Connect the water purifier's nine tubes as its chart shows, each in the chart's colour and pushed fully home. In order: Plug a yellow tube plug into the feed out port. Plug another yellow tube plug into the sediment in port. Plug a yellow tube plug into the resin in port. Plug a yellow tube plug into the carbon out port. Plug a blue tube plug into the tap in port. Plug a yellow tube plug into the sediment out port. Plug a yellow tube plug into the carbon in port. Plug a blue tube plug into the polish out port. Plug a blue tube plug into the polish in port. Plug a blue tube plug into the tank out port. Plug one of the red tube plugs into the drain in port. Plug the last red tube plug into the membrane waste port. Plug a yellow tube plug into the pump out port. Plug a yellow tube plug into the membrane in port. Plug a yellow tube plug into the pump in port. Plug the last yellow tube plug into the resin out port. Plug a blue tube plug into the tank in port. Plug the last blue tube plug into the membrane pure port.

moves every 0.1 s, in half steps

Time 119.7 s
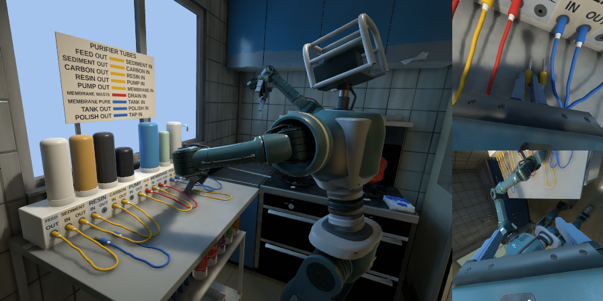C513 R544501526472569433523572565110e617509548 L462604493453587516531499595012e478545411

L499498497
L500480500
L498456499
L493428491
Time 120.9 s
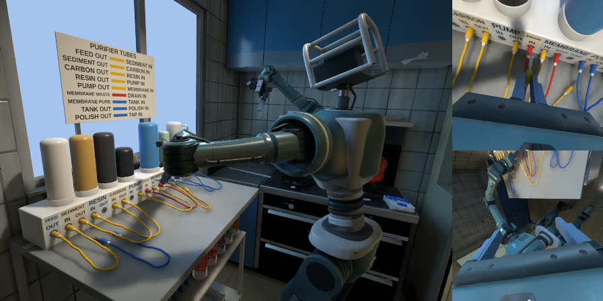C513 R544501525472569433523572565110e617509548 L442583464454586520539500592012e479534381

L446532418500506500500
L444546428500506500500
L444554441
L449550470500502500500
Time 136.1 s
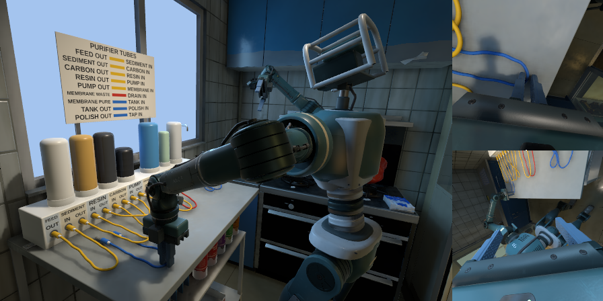C513 R544501525472569433523572565110e617509548 L469605377501600499590499457012e520518333

hold
hold
hold
L501498498
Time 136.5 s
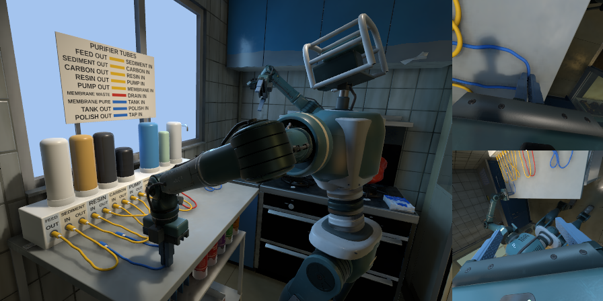C513 R544501525472569433523572565110e617509548 L469605377501600499590499457005e520518333

L513484492502500501500e522500491
L530468487e544494483
L548450478507498498500e572486476
L558438472513498494500
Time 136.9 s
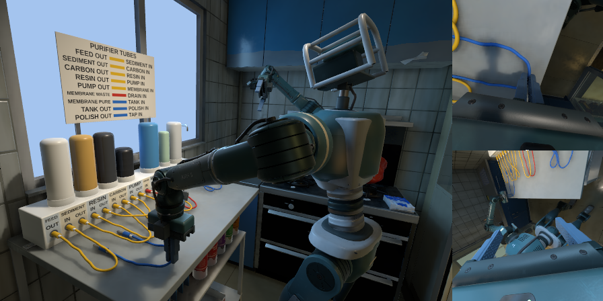C513 R544501525472569433523572565110e617509548 L474599374501600501591500458005e528517330

L561426470515500493500
L559420476518500491500
L549410487520500490500e578494493
L537402502523500489500e558496497
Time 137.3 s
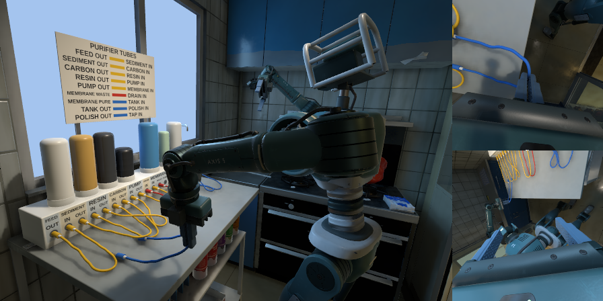C513 R544501525472569433523572565110e617509548 L487583369506599514591500458005e548513326

L523396520523500489500e525498500
L508394539523500489500
L494404561521500488500
L483420581518500489500
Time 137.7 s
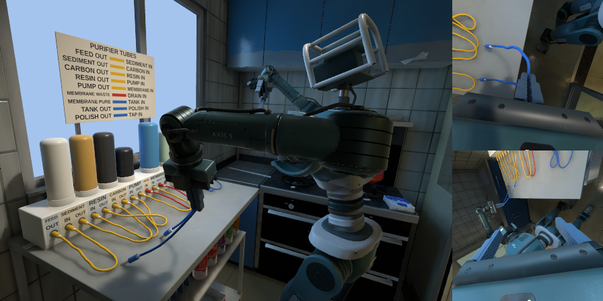C513 R544500525472569433523572565110e617509548 L490561376514595529590500457005e549512327

L472438594513500492500
L467452603510498495500
L465458607510498497500
L468460605510500497500
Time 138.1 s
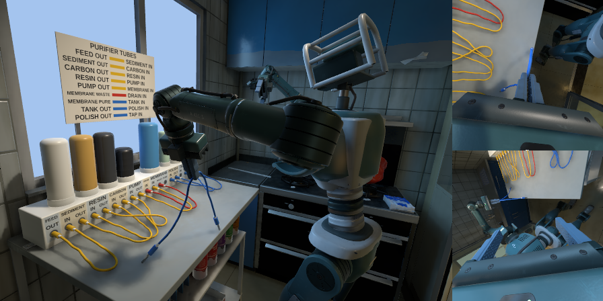C513 R544501525472569433523572565110e617509548 L484549397518591537591499458005e532511330

L472464607
L477470609500500500500
L485476611495498502500
L489482611492500506500
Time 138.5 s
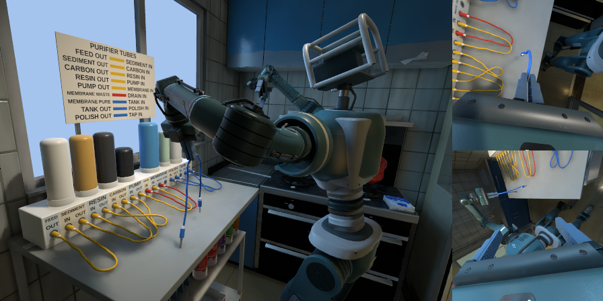C513 R544501525472569433523572565110e617509548 L480543420518591537590499457005e510514340

L497488601487500506500
L501492589487500508500
L504496588485500507500e396588631
L507494597482500509500e411556653
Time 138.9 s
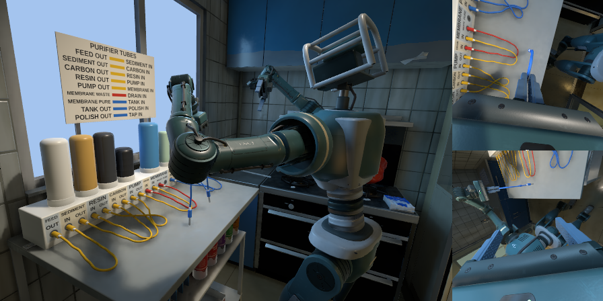C513 R544501525472569433523572565110e617509548 L480541439514595528591499458005e487531363

L509492609479500512500e432508648
L510494611479500512500e454468634
Re500500500 L509496609477500511500e471446621
L507496608480500510500e486438616
